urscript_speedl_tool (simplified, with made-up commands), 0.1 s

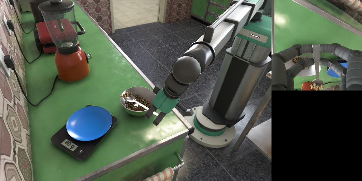R 73 510 456, -25 95 19, -59 1 -81, 9, tips 18 -13 129, 18 12 129, -18 12 136, -18 -12 136. Camera 598, 0 65 76, 100 0 0

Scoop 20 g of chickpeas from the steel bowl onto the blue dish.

speedl(in_tool([-0.049, 0.105, 0.016, -0.07, 0.04, -0.14]), a=5)
rq_move(255)
set_thumb([0.000, 0.000, 0.000])
set_index([0.000, 0.000, 0.000])
set_middle([0.000, 0.000, 0.000])
set_ring([0.000, 0.000, 0.000])
